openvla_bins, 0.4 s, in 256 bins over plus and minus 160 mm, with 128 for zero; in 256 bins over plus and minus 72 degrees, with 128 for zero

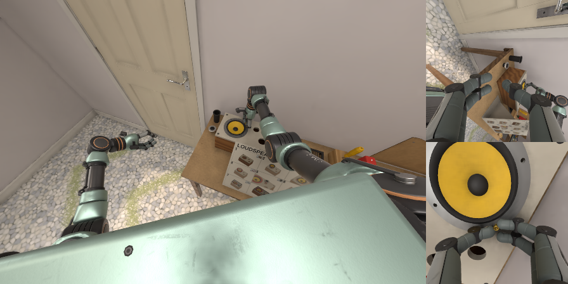R 206 -111 877, -1 51 86, -2 -86 51, 2, tips 0 -11 129, 12 9 130, -12 7 130. L -316 -16 751, 58 -15 80, 44 -77 -46, 17, tips 0 17 145, 12 -16 147, -12 -17 147. Base. Camera 1629, 0 -51 -86

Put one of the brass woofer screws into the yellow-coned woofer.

128 128 128 128 128 128 9 128 126 128 128 130 128 128 130 129 128 128 128 128 128 128 33 128 128 128 128 128 128 128 128 128 128 128 128
